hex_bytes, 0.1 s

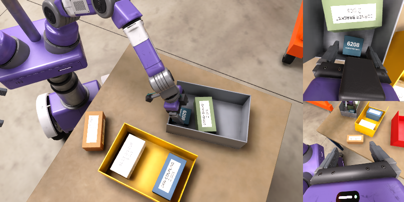R -457 611 279, 75 65 12, 20 -5 -98, 94. L 98 878 373, 38 92 -10, -25 -1 -97, 86. Camera 946, -3 90 43, 100 3 0

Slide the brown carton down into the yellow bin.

80080080080080080000084B8186B57FE7F9840147
